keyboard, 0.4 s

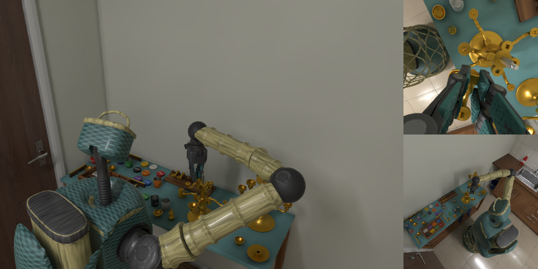R 8 877 1277, -1 100 1, 93 0 36, 13. Camera 1174, 2 46 89, 100 -4 0

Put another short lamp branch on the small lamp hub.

> d13 f6 w4 x13
